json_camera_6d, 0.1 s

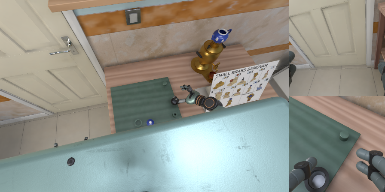R 225 -21 826, -49 -28 82, 67 -72 15, 62, tips 0 -40 145, 12 38 146, -12 39 146. L -409 265 718, -40 -57 71, 91 -15 39, 126, tips 0 75 145, 12 -74 147, -12 -74 147. Base. Camera 867, 0 -41 -91
{"right": {"position": [0.225, -0.021, 0.826], "rotation": [-0.553, -0.631, -0.545, 0.673, -0.723, 0.154], "gripper": 0.062, "thumb": [0.000, -0.040, 0.145], "index": [0.012, 0.038, 0.146], "middle": [-0.012, 0.039, 0.146]}, "left": {"position": [-0.409, 0.265, 0.718], "rotation": [0.121, -0.805, -0.580, 0.908, -0.146, 0.392], "gripper": 0.126, "thumb": [0.000, 0.075, 0.145], "index": [0.012, -0.074, 0.147], "middle": [-0.012, -0.074, 0.147]}, "base": [0.000, 0.000, 0.000]}

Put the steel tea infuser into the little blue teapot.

{"right": {"position": [0.214, 0.009, 0.829], "rotation": [-0.574, -0.592, -0.566, 0.625, -0.763, 0.165], "gripper": 0.062, "thumb": [0.000, -0.040, 0.145], "index": [0.012, 0.039, 0.146], "middle": [-0.012, 0.039, 0.146]}, "left": {"position": [-0.409, 0.265, 0.718], "rotation": [0.121, -0.806, -0.580, 0.908, -0.146, 0.392], "gripper": 0.126, "thumb": [0.000, 0.075, 0.145], "index": [0.012, -0.074, 0.147], "middle": [-0.012, -0.074, 0.147]}, "base": [0.000, 0.000, 0.000]}
